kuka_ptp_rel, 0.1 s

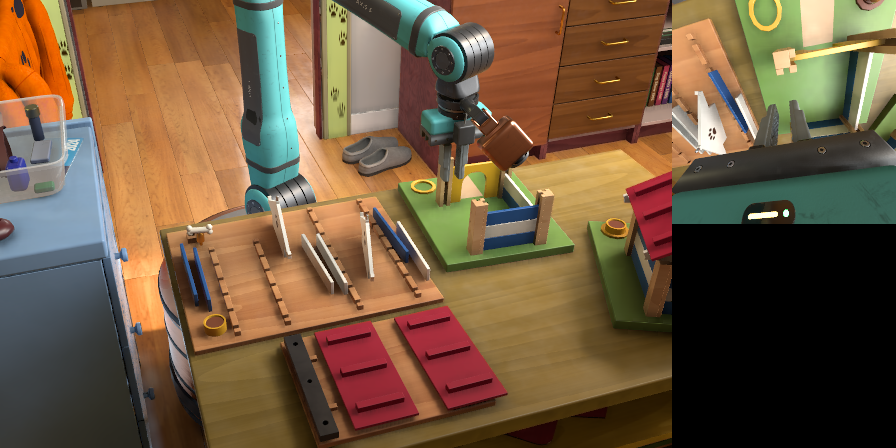R joints -14 -9 110 1 78 25, 550 124 124, 0 1 -100, 19 98 1, 17. Camera 1525 -630 839, -73 39 -56, 47 88 -1

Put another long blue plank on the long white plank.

PTP_REL {A1 2.21, A2 -1.00, A3 1.57, A4 -0.01, A5 -0.41, A6 -2.92}
